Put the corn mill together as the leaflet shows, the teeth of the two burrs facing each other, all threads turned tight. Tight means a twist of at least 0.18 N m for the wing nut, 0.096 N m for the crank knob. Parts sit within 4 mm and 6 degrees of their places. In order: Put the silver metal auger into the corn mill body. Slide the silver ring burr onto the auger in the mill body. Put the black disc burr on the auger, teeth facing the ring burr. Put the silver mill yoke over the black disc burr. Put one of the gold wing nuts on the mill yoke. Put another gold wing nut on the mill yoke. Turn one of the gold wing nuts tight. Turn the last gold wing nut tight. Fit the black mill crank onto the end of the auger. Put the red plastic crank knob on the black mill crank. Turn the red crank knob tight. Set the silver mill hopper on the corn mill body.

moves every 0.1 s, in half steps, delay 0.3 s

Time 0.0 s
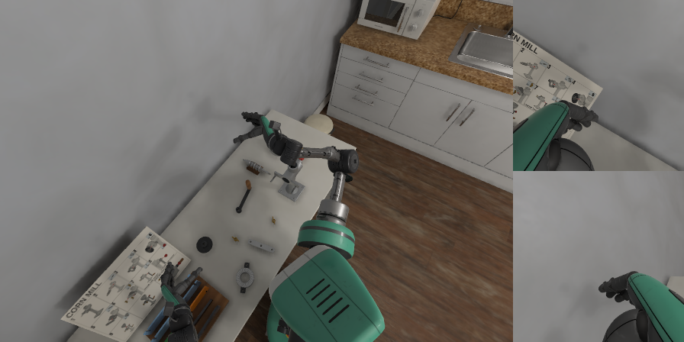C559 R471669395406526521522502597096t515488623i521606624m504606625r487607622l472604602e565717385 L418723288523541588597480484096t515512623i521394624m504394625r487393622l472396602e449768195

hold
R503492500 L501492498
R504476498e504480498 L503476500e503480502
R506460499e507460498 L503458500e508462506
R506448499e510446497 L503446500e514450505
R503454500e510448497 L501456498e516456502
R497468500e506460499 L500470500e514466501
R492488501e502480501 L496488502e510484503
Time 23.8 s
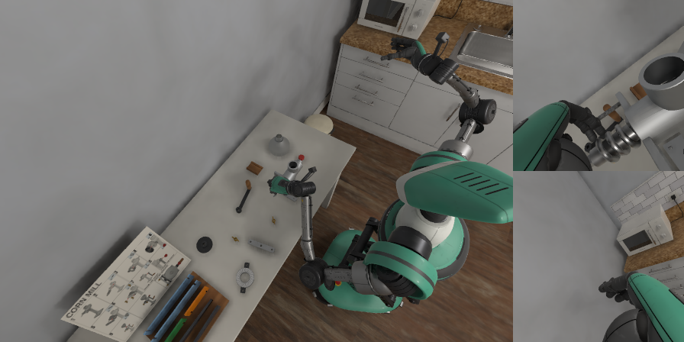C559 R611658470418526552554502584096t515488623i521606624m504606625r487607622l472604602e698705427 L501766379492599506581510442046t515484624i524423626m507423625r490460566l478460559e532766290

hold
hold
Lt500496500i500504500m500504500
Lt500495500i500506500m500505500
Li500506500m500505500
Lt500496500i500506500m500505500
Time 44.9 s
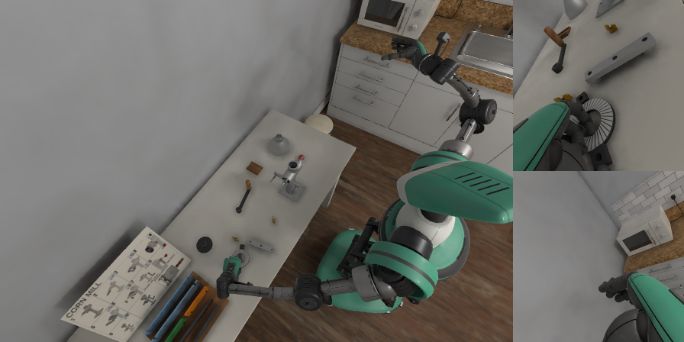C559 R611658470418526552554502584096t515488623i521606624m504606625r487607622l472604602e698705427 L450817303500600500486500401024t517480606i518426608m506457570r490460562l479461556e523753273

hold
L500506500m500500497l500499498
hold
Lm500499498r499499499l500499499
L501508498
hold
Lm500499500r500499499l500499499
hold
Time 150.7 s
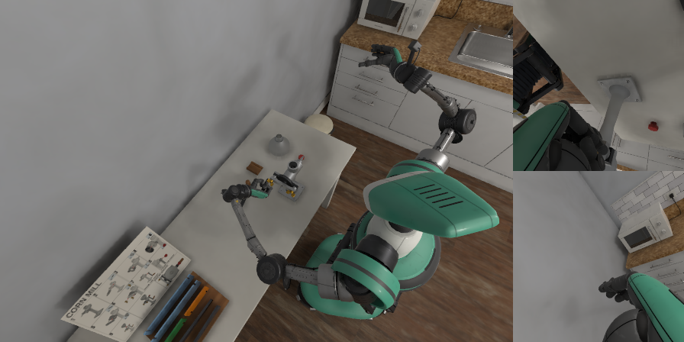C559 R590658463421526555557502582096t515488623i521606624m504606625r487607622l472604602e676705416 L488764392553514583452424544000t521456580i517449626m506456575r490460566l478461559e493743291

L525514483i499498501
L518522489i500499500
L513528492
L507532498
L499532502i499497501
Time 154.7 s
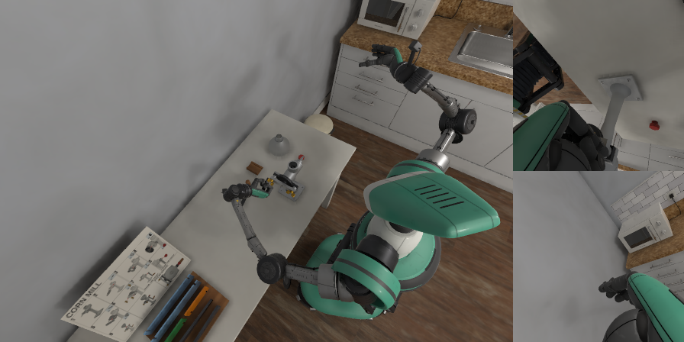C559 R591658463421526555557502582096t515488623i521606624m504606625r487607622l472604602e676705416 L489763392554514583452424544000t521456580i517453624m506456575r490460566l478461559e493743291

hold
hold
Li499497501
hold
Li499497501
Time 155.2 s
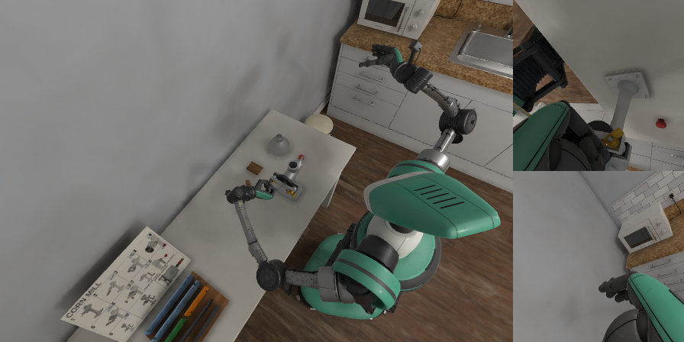C559 R591658463421526555557502582096t515488623i521606624m504606625r487607622l472604602e676705416 L493761389554514583452424544000t521456580i518456623m506456575r490460566l478461559e492745286

L504502501
L508506499i499496502
L510508497i499495502
L511508496i499494502
L510506497i499493502
L510508497
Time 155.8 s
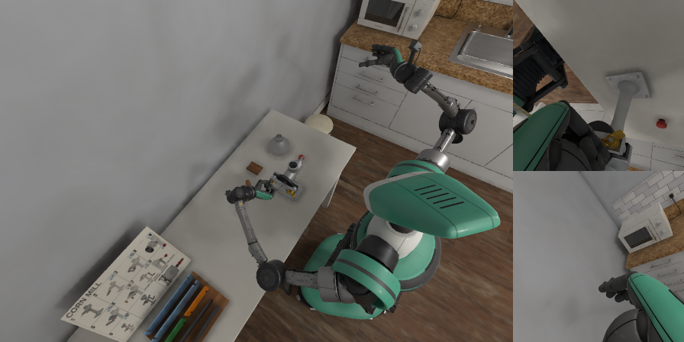C559 R591658463421526555557502582096t515488623i521606624m504606625r487607622l472604602e676705416 L493762389554514583452424544000t521456580i518456623m506456575r490460566l478461559e492745286

L507510498501500498500i498493502
L505510496
L504510498
L504510498
L503510500i499497501
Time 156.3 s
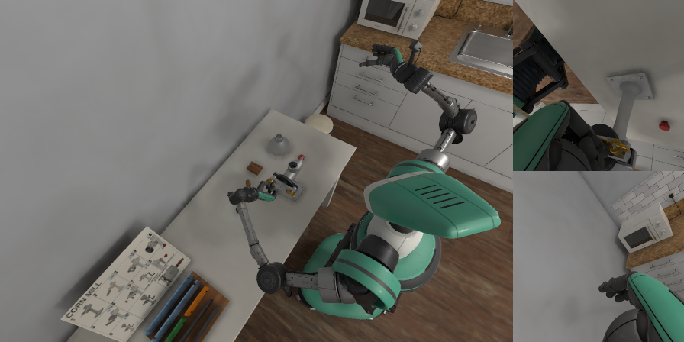C559 R591658463421526555557502582096t515488623i521606624m504606625r487607622l472604602e676705416 L495763388554514583452424544000t521456580i517453624m506456575r490460566l478461559e493746284

L503510500
L500512500i499499500
L499512502
L496510505i499498500
L496508505i499496501
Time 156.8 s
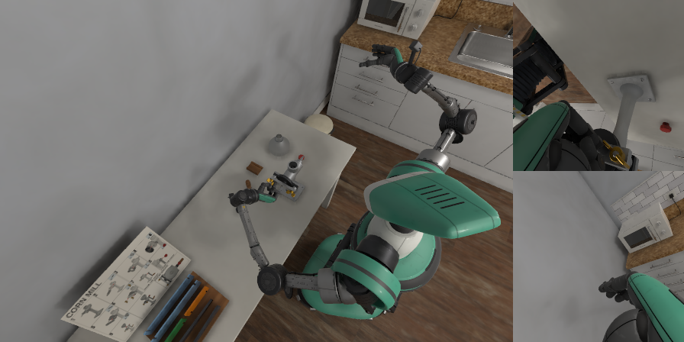C559 R591658463421526555557502582096t515488623i521606624m504606625r487607622l472604602e676705416 L496766387554513583452424543000t521456580i517449625m506456575r490460566l478461559e493747283

L496508505
L496510505i500501500
L495508506
L494506505i501505498
L491504506i501506498
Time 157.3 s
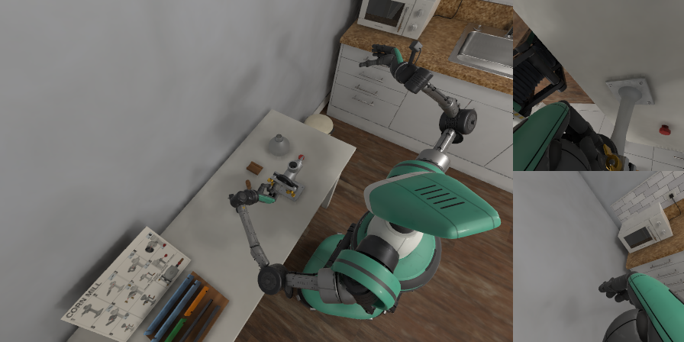C559 R591658463421526555557502582096t515488623i521606624m504606625r487607622l472604602e676705416 L495768388554513583452424543000t521456580i516448626m506456575r490460566l478461559e493748284

L491502506i501507498
L490500507i501506498
L490500507
L490498507500500500500i501508497
L490496507i502511496
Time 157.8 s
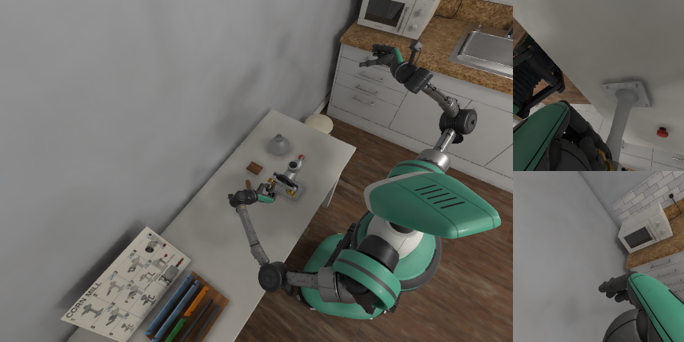C559 R591658463421526555557502582096t515488623i521606624m504606625r487607622l472604602e676705416 L494770389554513583452424544000t521456580i516447626m506456575r490460566l478461559e494748286

L491494506i502511496
L491492506i502512496
L491490506i502513495
L491488506i502515495
L494486505i503517494
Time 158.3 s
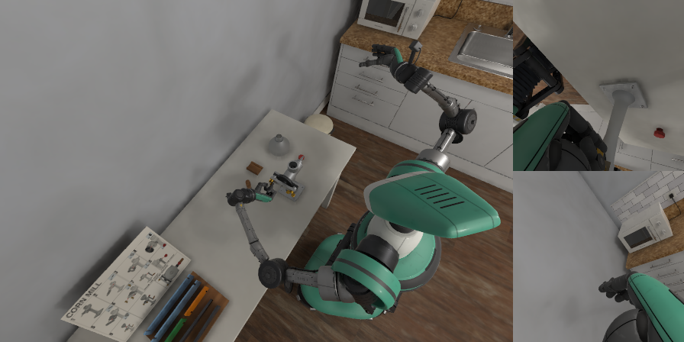C559 R591658463421526555557502582096t515488623i521606624m504606625r487607622l472604602e676705416 L492771391554514583452424544000t521456580i516446626m506456575r490460566l478461559e494747288

L505498496i503518493
Li503518493
Li501513494
Li502510495
hold
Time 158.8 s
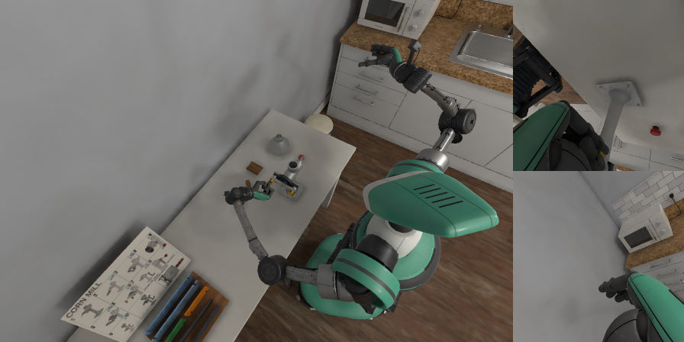C559 R590658463421526555557502582096t515488623i521606624m504606625r487607622l472604602e676704416 L490770392554513583452424544000t521456580i518453624m506456575r490460566l478461559e494746290

Li501506497
L498496499i501505497
L493490500
L489486502i501504498
L490486503
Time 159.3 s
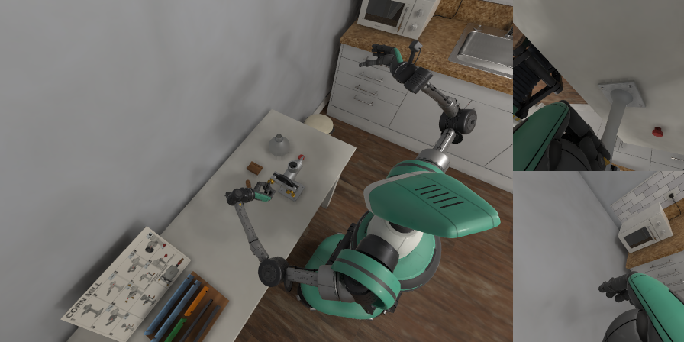C559 R591658463421526555557502582096t515488623i521606624m504606625r487607622l472604602e676705416 L491771391554513583452424544000t521456580i518459622m506456575r490460566l478461559e494747289

L493488502i501508496
Li501511495
Li500511495
hold
Li503513494
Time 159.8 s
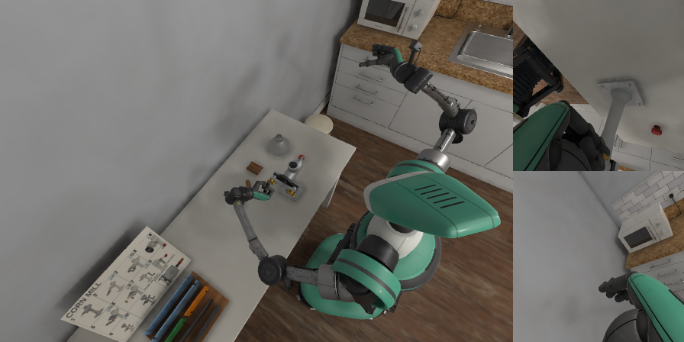C559 R591658463421526555557502582096t515488623i521606624m504606625r487607622l472604602e676705416 L490769392554514583452424544000t521456580i520454624m506456575r490460566l478461559e494746291

hold
L497490500
L496484502
L496482502
L496484502
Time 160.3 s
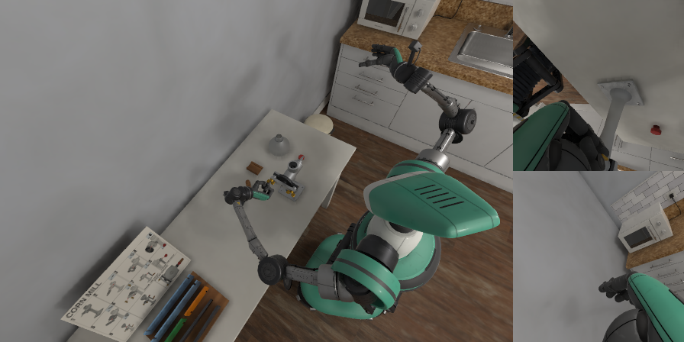C559 R591658463421526555557502582096t515488623i521606624m504606625r487607622l472604602e676705416 L489769392554514583452424544000t521456580i517454624m506456575r490460566l478461559e494746291

L497488500502500501500
L500490500i503514494
hold
L500490500
L500488500i503514494
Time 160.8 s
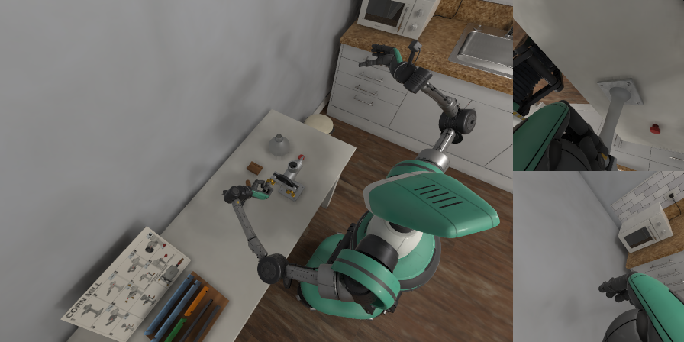C559 R590658463421526555557502582096t515488623i521606624m504606625r487607622l472604602e676705416 L489767392554514583452424544000t521456580i517452625m506456575r490460566l478461559e493745291

L500488500
L500488500
Li503515493
hold
hold
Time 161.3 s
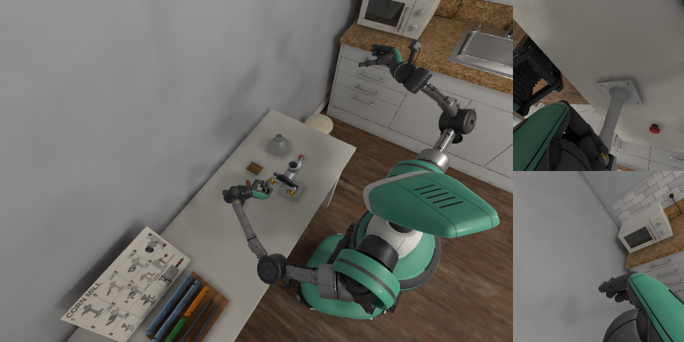C559 R590658463421526555557502582096t515488623i521606624m504606625r487607622l472604602e676705416 L488767392554514583452424544000t521456580i517450625m506456575r490460566l478461559e493745291

L505508486i503515494
L507522470501498498500
L499528454502496491500i502515494
L486522448500492483500i500509495
L485514456500490473500i500505497
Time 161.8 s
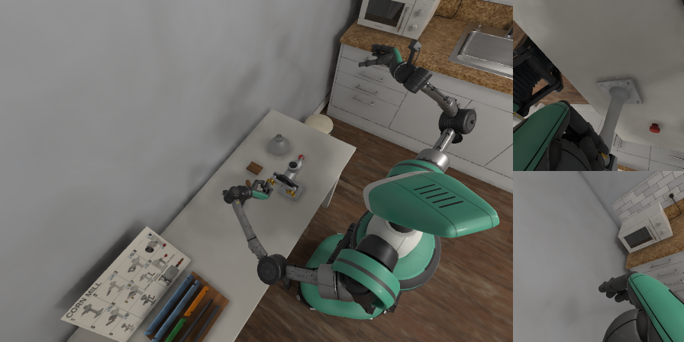C559 R591658463421526555557502582096t515488623i521606624m504606625r487607622l472604602e676705416 L489767391554513583452424543000t521456580i519454624m506456575r490460566l478461559e493745291

L489510472499486467500i499497501
L491506481502486464500i498491504
L493502482502486464500i498490505
L491498481503486465500i499493503
L490498480503484465500
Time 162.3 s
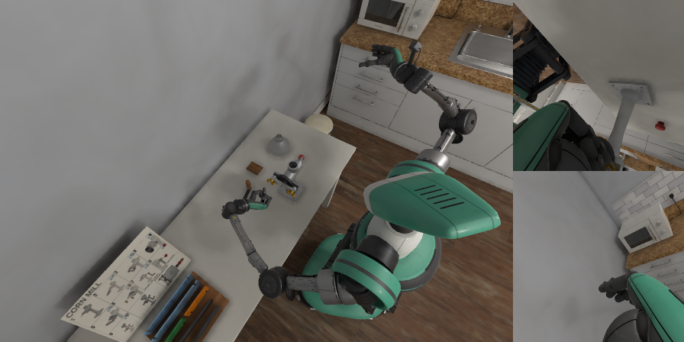C559 R591658463421526555557502582096t515488623i521606624m504606625r487607622l472604602e676705416 L486771382548503588434435538000t521456580i519461621m506456575r490460566l478461559e494750281

L489498482502484464500
L489496482502484464500
L487492483502484464500
L487490483503486465500
L489490482503486465500
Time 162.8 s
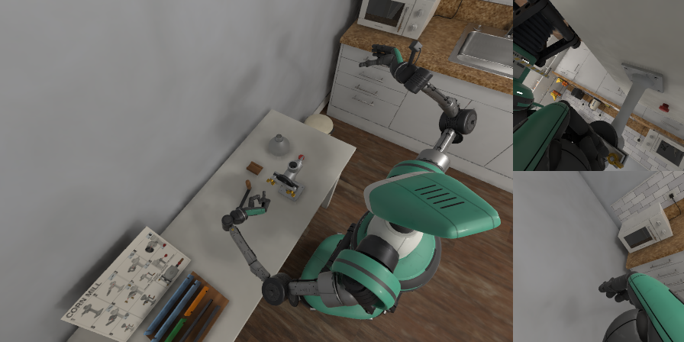C559 R591658463421526555557502582096t515488623i521606624m504606625r487607622l472604602e676705416 L483770378534489593413458527000t521456580i518452624m506456575r490460566l478461559e496756276

L486488482503484465500
L486488482502484464500
L483486483503484465500
L485486484503486465500
L485484484503486465500
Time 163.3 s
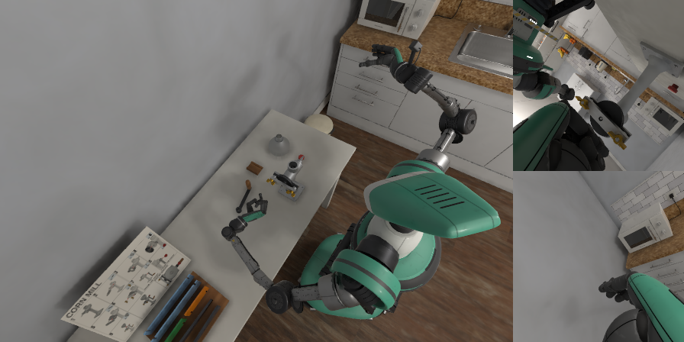C559 R591658463421526555557502582096t515488623i521606624m504606625r487607622l472604602e676705416 L479767374516480597402487514000t521456580i518452624m506456575r490460566l478461559e500761270

L483482483503484465500
L483482483503484465500
L483482483502484464500
L483480483502486464500
L480480483503484465500
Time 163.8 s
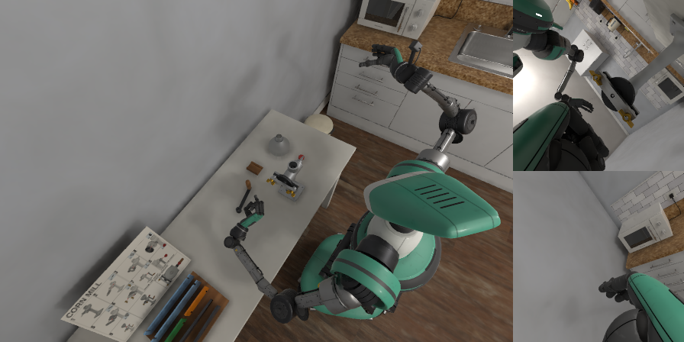C559 R591658463421526555557502582096t515488623i521606624m504606625r487607622l472604602e676705416 L473763369496477597401517500000t521456580i518452624m506456575r490460566l478461559e503764262

L480480483503484465500
L480478483503484465500
L480478483503486465500
L482478484503484465500
L479476485503484465500
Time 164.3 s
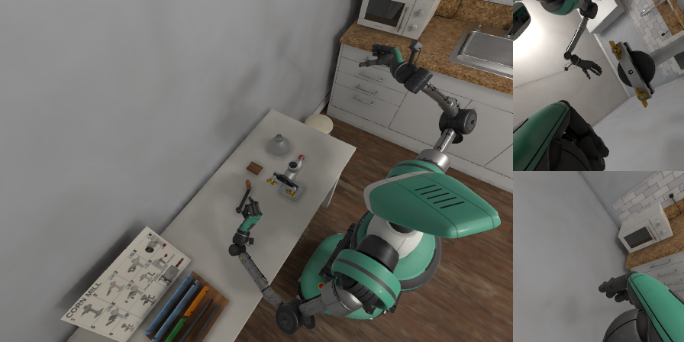C559 R591658463421526555557502582096t515488623i521606624m504606625r487607622l472604602e676705416 L468758365476480595412546488000t521456580i518452624m506456575r490460566l478461559e508767255

L479476485502484464500
L477476483503484465500
L479476485503484465500
L479474485503484465500
L479474485503484465500
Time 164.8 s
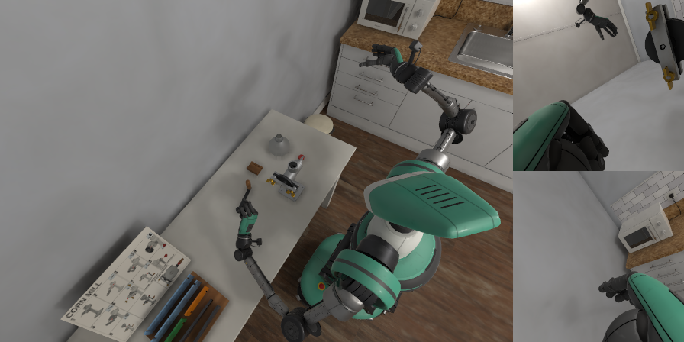C559 R591658463421526555557502582096t515488623i521606624m504606625r487607622l472604602e676705416 L462753361459489591433571478000t521456580i517452624m506456575r490460566l478461559e513768247

L477474483502484467500
L477474483502484467500
L477474483502484464500
L476474485502484464500
L476474485503484465500
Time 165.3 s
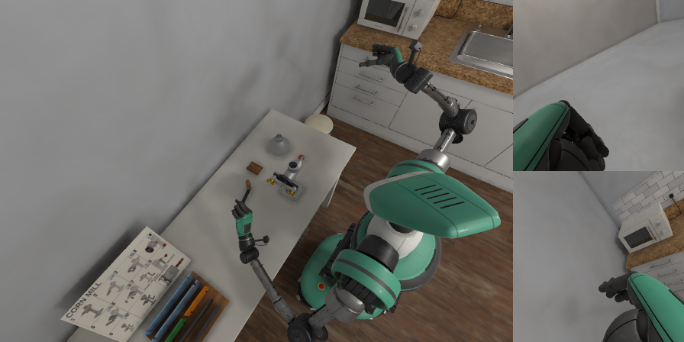C559 R591658463421526555557502582096t515488623i521606624m504606625r487607622l472604602e676705416 L455747357445502584460587472000t521456580i517452624m506456575r490460566l478461559e518770242

L478474486503484465500
L479476485503484465500
L477474483503484465500
L476476485502484464500
L476476485501484466500
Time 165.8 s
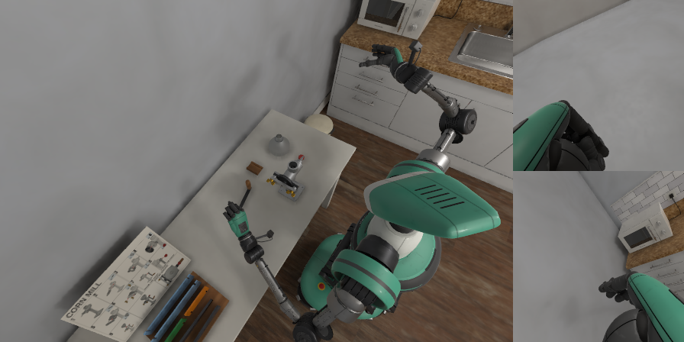C559 R591658463421526555557502582096t515488623i521606624m504606625r487607622l472604602e676705416 L449741354438520576493595470000t521456580i517452624m506456575r490460566l478461559e523774243

L476476485502484467500
L477476483502484467500
L479476485502484464500
L479478485502484464500
L478482486502486467500
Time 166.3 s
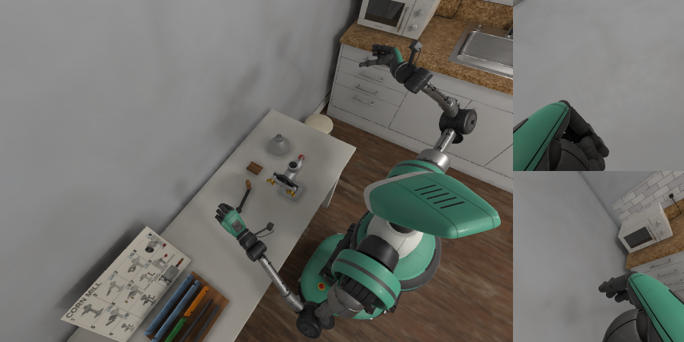C559 R591658463421526555557502582096t515488623i521606624m504606625r487607622l472604602e676705416 L443737349437538568526593472000t521456580i517452624m506456575r490460566l478461559e526781252

L487488490501490478500
hold
hold
hold
L500500500
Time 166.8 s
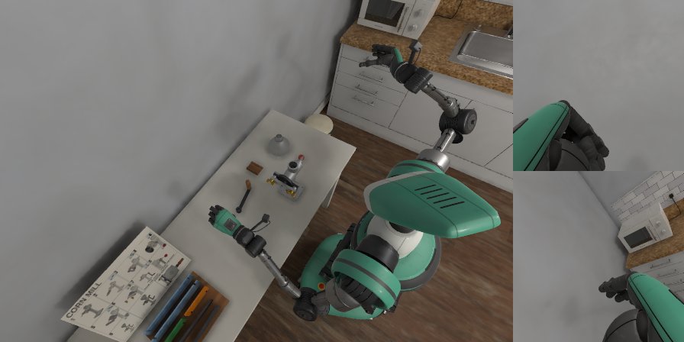C559 R591658463421526555557502582096t515488623i521606624m504606625r487607622l472604602e676705416 L439733346442553562551583477000t521456580i517452624m506456575r490460566l478461559e524783265

Rm500499500
Ri498500500m500485500r500492501l500499501
Ri496500500m500453485r500462496l502480507
Ri495500500m501444465r502437471l505448499
Rm502457453r502445450l507437471
Ri498500500m502481463r502472451l505457452
Rr501495472
